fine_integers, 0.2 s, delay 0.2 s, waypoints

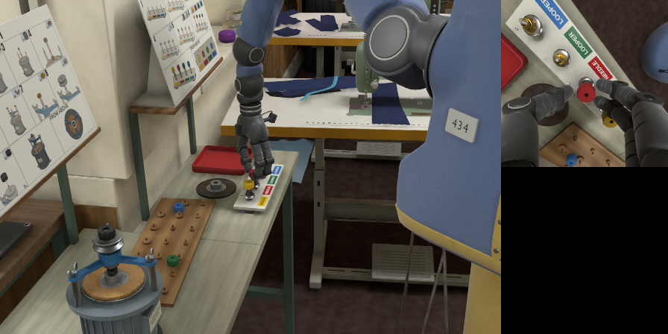R -7 -822 79, -1 0 -100, 11 99 0, 33, tips 0 -29 176, 15 27 178, -15 27 178. Base. Camera 1063 538 936, -55 -71 -44, -78 63 -4
-678,-82240,7934,-1784,-31290,58,3314,0,-2857,17623,1517,2708,17803,-1517,2706,17815,0,0,0

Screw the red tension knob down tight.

-497,-82221,7994,4222,-31066,63,3339,0,-2929,17622,1517,2757,17809,-1517,2715,17810,-18,-2,5
